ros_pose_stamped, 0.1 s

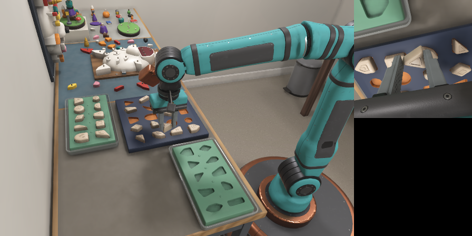R 616 -141 92, 0 1 -100, 100 2 0, 32. Base. Camera 824 493 673, -27 -72 -64, -95 31 6
pose: {position: {x: 0.6163, y: -0.1413, z: 0.0923}, orientation: {x: -0.701, y: -0.714, z: -0.002, w: 0.004}}
gripper: {position: 0.0320}
base: {forward: 0.0000, left: 0.0000, turn_left: 0.000}

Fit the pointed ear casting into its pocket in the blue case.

pose: {position: {x: 0.6473, y: -0.2241, z: 0.0919}, orientation: {x: -0.701, y: -0.713, z: 0.001, w: 0.000}}
gripper: {position: 0.0000}
base: {forward: 0.0001, left: 0.0000, turn_left: 0.000}
